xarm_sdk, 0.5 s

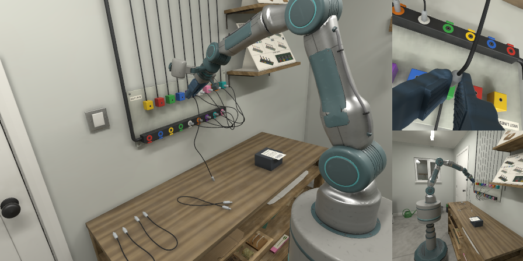R 707 -72 488, 72 4 -69, -2 100 3, 8. Base. Camera -81 679 716, 67 -66 -35, -72 -69 -9
arm.set_servo_cartesian([707.2, -71.6, 487.6, 177.2, 46.2, 179.0])
arm.set_gripper_position(80)
base.move(0.0, 0.0, 0.0)

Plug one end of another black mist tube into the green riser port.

arm.set_servo_cartesian([742.3, -75.1, 450.9, 178.3, 47.3, 180.6])
arm.set_gripper_position(1)
